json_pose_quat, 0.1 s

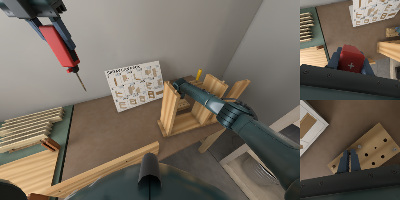R 682 -180 54, 38 -4 -93, -10 -99 0, 6. L 447 263 492, 26 0 -97, 1 -100 0, 42. Base. Head 0 42. Camera 113 0 569, 74 0 -67, 0 -100 0
{"right": {"position": [0.682, -0.180, 0.054], "rotation": [0.009, 0.980, -0.049, 0.193], "gripper": 0.006}, "left": {"position": [0.447, 0.263, 0.492], "rotation": [0.001, -0.991, -0.004, -0.132], "gripper": 0.042}, "base": [0.000, 0.000, 0.000], "head": [-0.001, 0.735]}

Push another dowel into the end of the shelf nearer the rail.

{"right": {"position": [0.682, -0.181, 0.075], "rotation": [0.009, 0.980, -0.050, 0.193], "gripper": 0.000}, "left": {"position": [0.447, 0.263, 0.493], "gripper": 0.032}}
